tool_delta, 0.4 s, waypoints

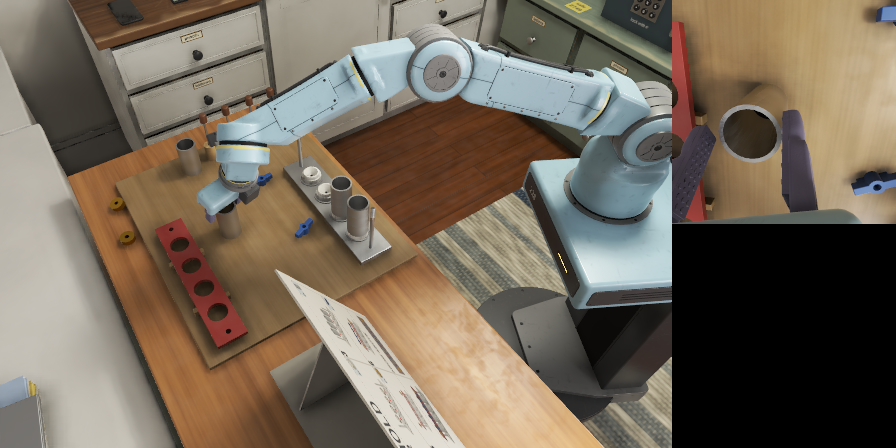R -210 757 704, -26 94 24, 68 0 73, 53. Camera 1703, -1 76 65, 100 2 0

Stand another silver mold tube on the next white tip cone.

R497498510
